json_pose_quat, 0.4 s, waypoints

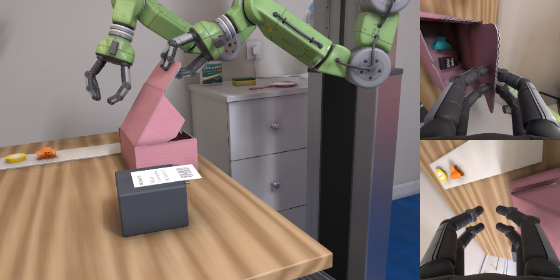R 631 -133 171, 39 5 -92, -83 44 -32, 21, tips 18 -19 147, 18 19 146, -18 19 147, -18 -19 146. L 501 -17 237, 82 -25 -51, 51 -7 86, 0, tips 18 8 146, 18 -6 146, -18 -5 145, -18 9 146. Base. Camera 876 833 310, -47 -84 -27, -86 50 -5
{"right": {"position": [0.631, -0.133, 0.171], "rotation": [0.182, -0.520, 0.830, -0.081], "gripper": 0.021, "thumb": [0.018, -0.019, 0.147], "index": [0.018, 0.019, 0.146], "middle": [-0.018, 0.019, 0.147], "ring": [-0.018, -0.019, 0.146]}, "left": {"position": [0.501, -0.017, 0.237], "rotation": [0.409, 0.677, 0.546, 0.277], "gripper": 0.000, "thumb": [0.018, 0.008, 0.146], "index": [0.018, -0.006, 0.146], "middle": [-0.018, -0.005, 0.145], "ring": [-0.018, 0.009, 0.146]}, "base": [0.000, 0.000, 0.000]}

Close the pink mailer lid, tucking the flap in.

{"right": {"position": [0.662, -0.065, 0.121], "rotation": [0.103, -0.628, 0.767, -0.090], "gripper": 0.022}, "left": {"position": [0.500, -0.017, 0.237], "rotation": [0.407, 0.678, 0.545, 0.277], "thumb": [0.018, -0.009, 0.138], "index": [0.018, 0.016, 0.133], "middle": [-0.018, 0.014, 0.135], "ring": [-0.018, -0.014, 0.134]}, "base": [0.000, 0.001, 0.000]}
